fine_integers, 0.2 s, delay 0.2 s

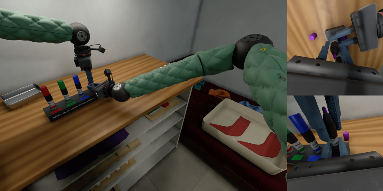R 747 264 57, 53 83 -18, 84 -54 0, 20. L 745 261 102, 0 0 -100, -95 -32 0, 34. Base. Camera 149 2 436, 80 -1 -60, -1 -100 0
74670,26435,5748,-17745,-9762,-14865,2042,74503,26109,10207,25560,-18251,23,3433,0,0,0

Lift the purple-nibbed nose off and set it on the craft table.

74677,26445,5737,-17746,-9758,-14860,2,74521,26136,10215,16438,-26727,2,3433,-14,3,-1
